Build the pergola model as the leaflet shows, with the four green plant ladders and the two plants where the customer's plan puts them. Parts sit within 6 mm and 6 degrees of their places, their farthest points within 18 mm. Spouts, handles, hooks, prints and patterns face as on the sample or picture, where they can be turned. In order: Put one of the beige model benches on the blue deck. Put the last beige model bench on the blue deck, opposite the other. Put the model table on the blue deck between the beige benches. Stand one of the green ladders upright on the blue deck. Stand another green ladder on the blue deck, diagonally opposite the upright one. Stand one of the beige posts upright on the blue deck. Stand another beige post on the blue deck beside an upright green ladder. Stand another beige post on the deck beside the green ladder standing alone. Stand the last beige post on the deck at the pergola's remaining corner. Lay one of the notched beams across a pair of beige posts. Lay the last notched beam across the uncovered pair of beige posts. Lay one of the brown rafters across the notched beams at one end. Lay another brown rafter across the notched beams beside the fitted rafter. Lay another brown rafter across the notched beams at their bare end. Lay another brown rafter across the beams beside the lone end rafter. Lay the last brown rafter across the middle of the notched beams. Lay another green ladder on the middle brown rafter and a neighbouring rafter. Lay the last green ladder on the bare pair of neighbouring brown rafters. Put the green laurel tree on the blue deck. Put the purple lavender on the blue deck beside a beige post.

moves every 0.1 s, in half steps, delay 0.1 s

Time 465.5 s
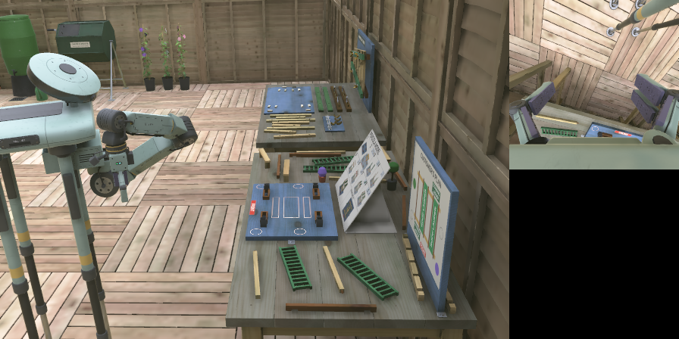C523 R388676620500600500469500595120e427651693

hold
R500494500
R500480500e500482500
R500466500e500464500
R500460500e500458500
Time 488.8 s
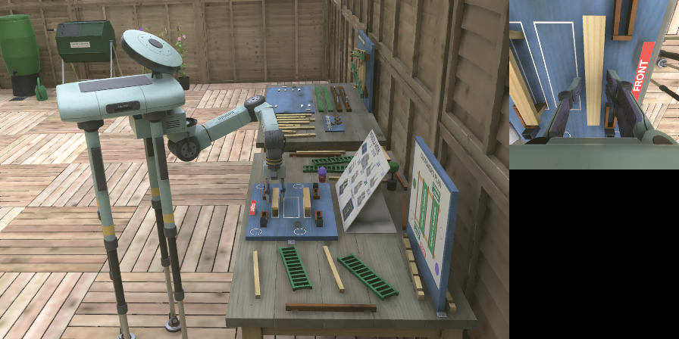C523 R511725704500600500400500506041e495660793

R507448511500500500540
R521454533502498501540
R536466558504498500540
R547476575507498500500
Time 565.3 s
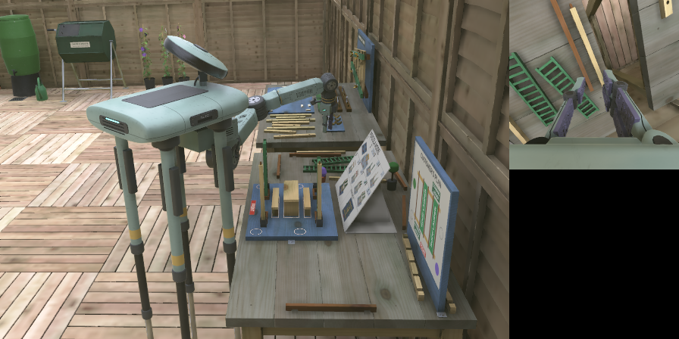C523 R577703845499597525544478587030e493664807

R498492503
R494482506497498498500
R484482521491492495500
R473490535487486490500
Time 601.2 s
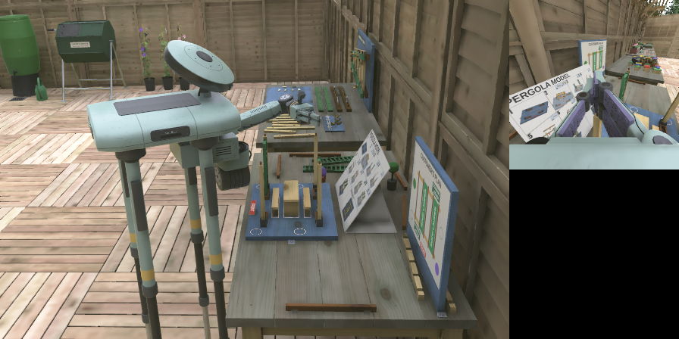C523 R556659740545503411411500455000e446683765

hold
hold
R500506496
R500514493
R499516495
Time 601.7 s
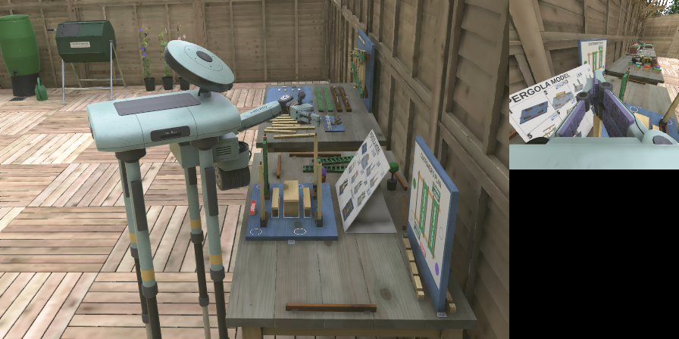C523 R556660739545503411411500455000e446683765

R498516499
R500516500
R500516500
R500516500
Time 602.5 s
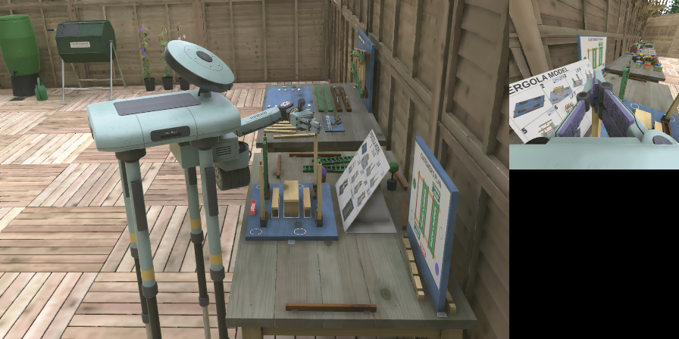C523 R555666739545503411411500455000e445688765

R500508500
R500510500
R502512501e497496501
hold
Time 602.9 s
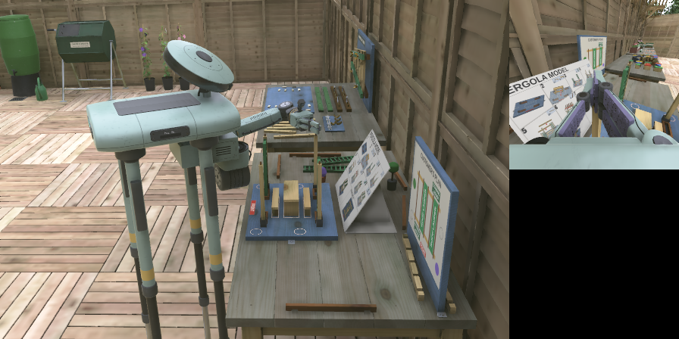C523 R555667739545503411411500455000e445688765

hold
hold
R503504499
R503494499
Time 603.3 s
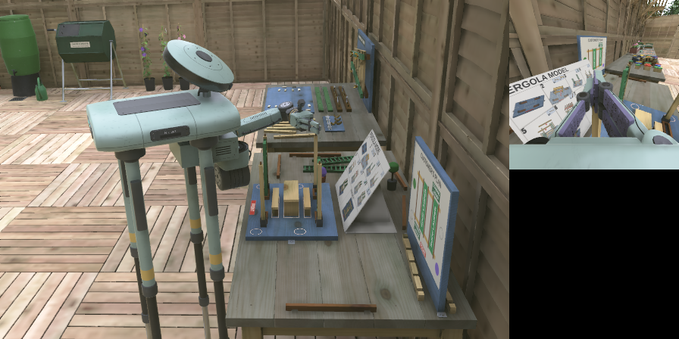C523 R555667739545502411411500455000e445687765

R500484500
R498476499
R500482500
hold
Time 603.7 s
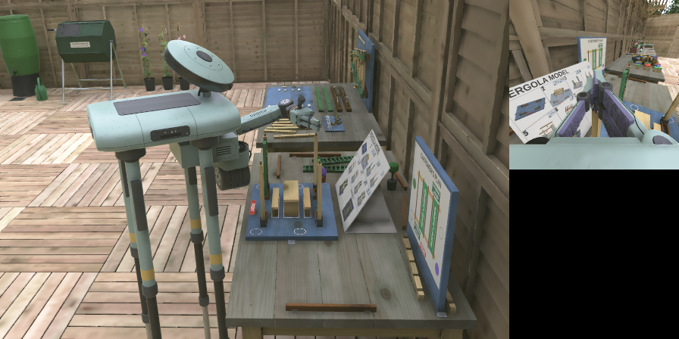C523 R555663739545503411411500455000e445686765

hold
hold
hold
Re505524503
hold
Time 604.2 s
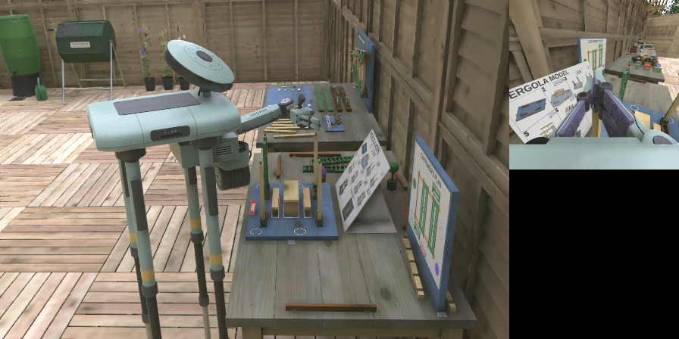C523 R556663739545504411411500455000e446685765

R500500500
hold
hold
hold
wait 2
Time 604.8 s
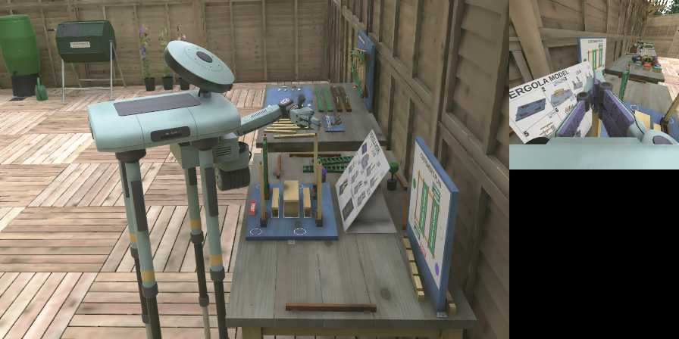C523 R555663739545503411411500455000e446688765

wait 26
R503490499501500503500
R506484497500500507500
R514494492500502516500
R520508489498504527526
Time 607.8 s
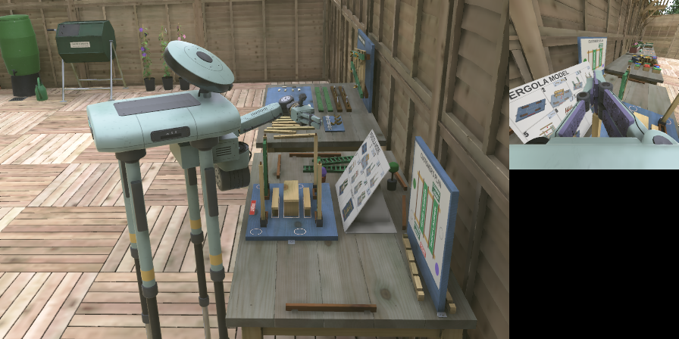C523 R556661738545506411411497455000e447686766

R527518485500504532500
R527520485501502535500
R528520484501502538500e532446500
R525518484502502536500e532444497
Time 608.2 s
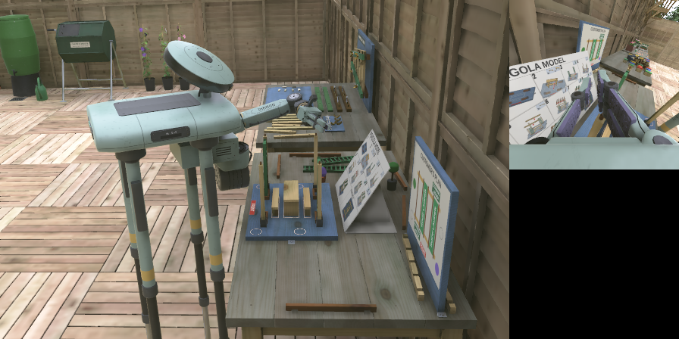C523 R562665735539516410413474458015e453678766

R525518484502500536500
R524518486504498537500
R524518486506498538500
R521516487507496536500
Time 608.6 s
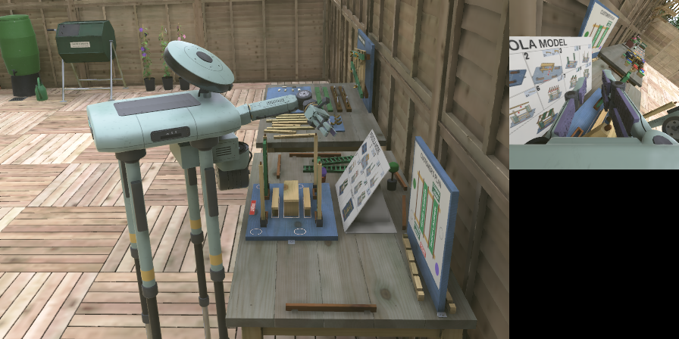C523 R568669732533529410424452457026e460667766

R521514487507494536500
R520512489507494536500
R520510489508494534500e535482495
R518510489509492533500e533504503
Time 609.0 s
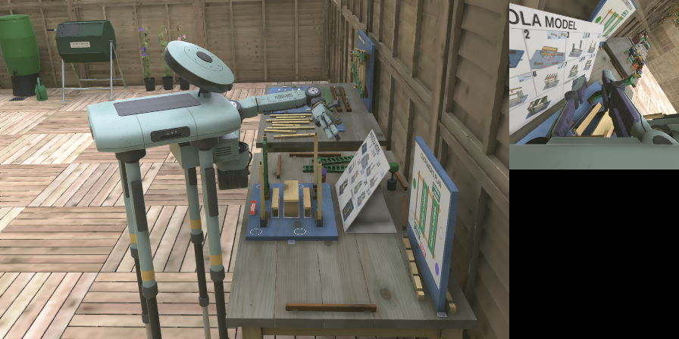C523 R572672729526542413442435451026e468657763

R517512491510490531500e531502502
R514514492507492527500e528500500
R507522495504496516500e515504502
R504526498503498506500
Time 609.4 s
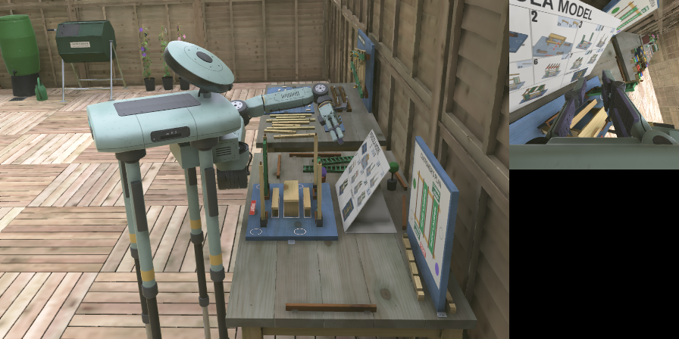C523 R576675727521552417459428444026e475657763

R502516501
hold
R500500500
hold
R500498500
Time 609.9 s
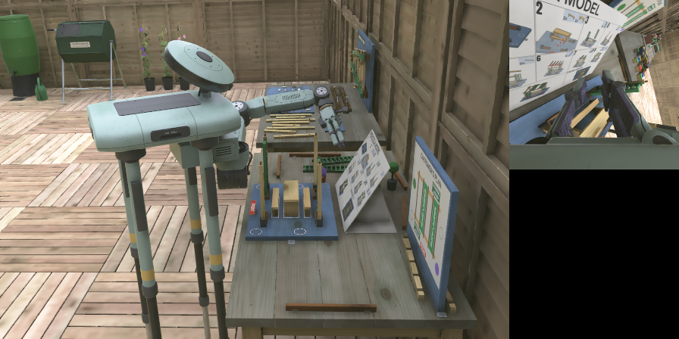C523 R576678727520553418461428443026e475658764

R500490500
R500476500
R500452500e505500499
R500432500e513498498
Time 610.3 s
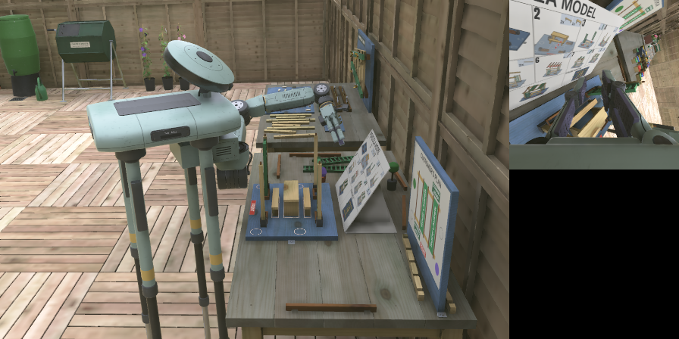C523 R576674727520554418461428443026e475657763

R500424500e517488494
R499430497e521494496
R499446497497500501500e517500498
R500468500
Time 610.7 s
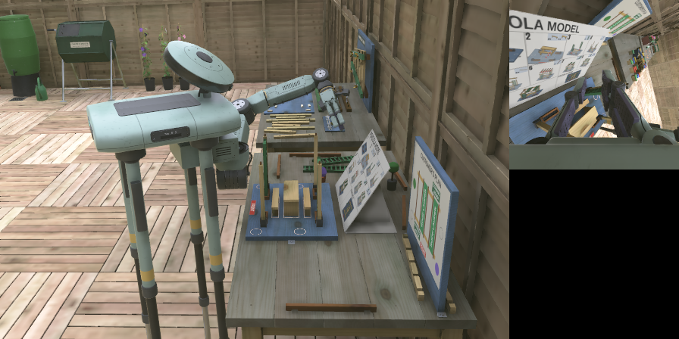C523 R576658727520554418461428443026e479656763

R500484500
hold
hold
hold
hold
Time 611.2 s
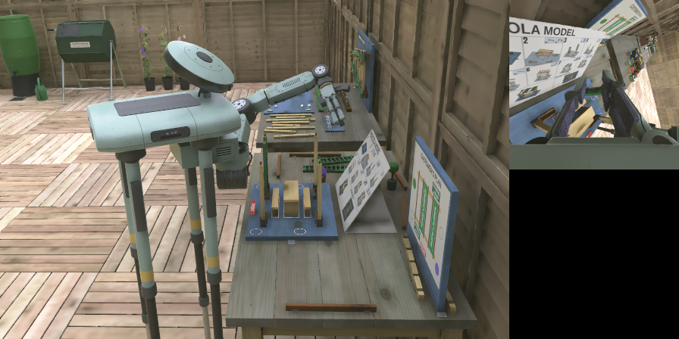C523 R576655727520553418461427444026e480655762

hold
B495496494
B486489483
B476482471
B467476461
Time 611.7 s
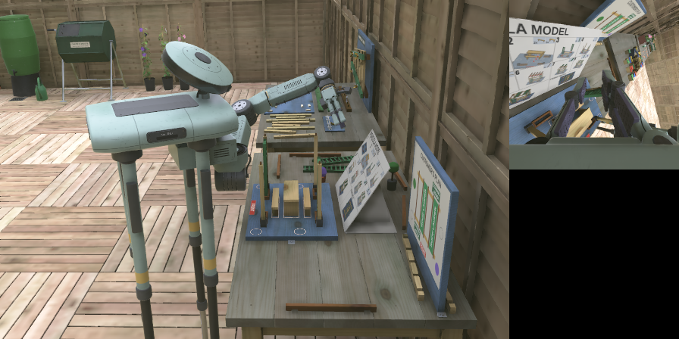C523 R576656718517552417459427446026e481655758

B460471454
B454466447
B451464443
R499498497 B452465443
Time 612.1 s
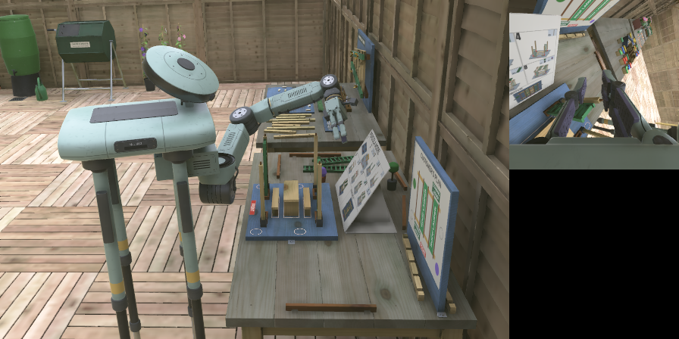C523 R570655674505553415451427452026e483655731

B452466443
B455468446
B461472453
B469477463
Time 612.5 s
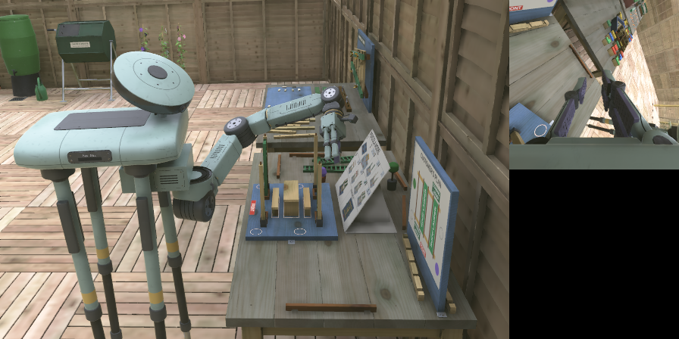C523 R556655628490553416444427461026e480655697

B477483473
B487490484
hold
R504502505500500500500
